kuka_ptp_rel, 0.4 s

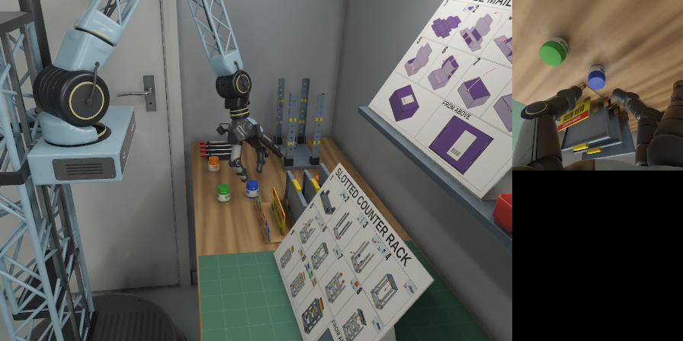R joints -43 33 -23 134 -16 9 -5, 533 130 891, 20 -19 -96, 71 71 1, 54, tips 0 -40 176, 30 124 157, 0 37 178, -30 124 157. Torso joints 547. Base. Camera 348 -1068 1509, 15 88 -45, 99 -15 3

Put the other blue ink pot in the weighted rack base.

PTP_REL {A1 -0.27, A2 0.16, A3 -0.42, A4 0.26, A5 -0.26, A6 -0.33, A7 -0.07}
GRIP(54.6)
